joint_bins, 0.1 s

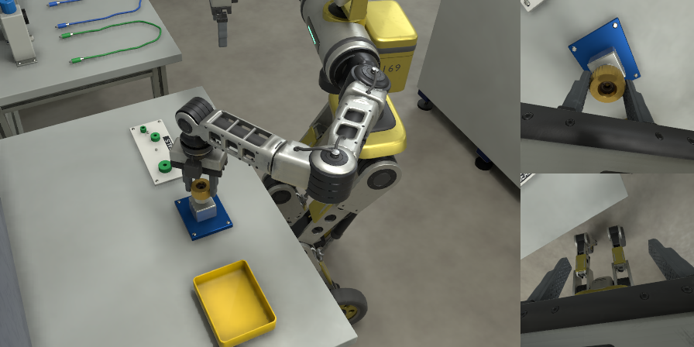R joints 97 33 -61 117 -68 115 -89, 323 -111 233, 0 0 -100, 0 -100 0, 110. L joints 105 63 -101 108 -83 90 109, 418 295 97, 0 0 -100, -91 42 0, 46. Torso joints 375. Base. Camera 456 1141 1054, -13 -67 -73, -99 17 2

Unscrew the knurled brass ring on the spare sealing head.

128 128 128 128 128 128 128 255 127 128 129 128 128 128 170 81 128 128 128 128
